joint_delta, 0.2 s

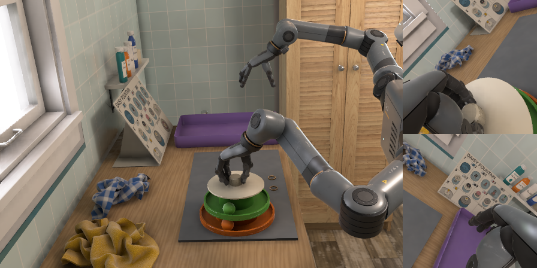R joints 42 108 -27 97 -78 64 -167, 544 -343 277, 4 -4 -100, 100 -2 4, 96, tips 17 -13 122, 29 106 123, 6 107 125, -18 107 121. L joints 55 64 -44 121 59 -77 46, 582 173 138, 0 0 -100, -95 32 0, 28, tips 19 -25 123, 26 -70 125, 6 -70 124, -14 -63 121. Torso joints 592. Camera 437 1361 776, 18 -91 -38, -98 -17 -7

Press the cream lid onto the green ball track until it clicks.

R496504498498505500501500m500500500r500500500 L496498497499494503499485t505466486i498523492m500513496r500500500
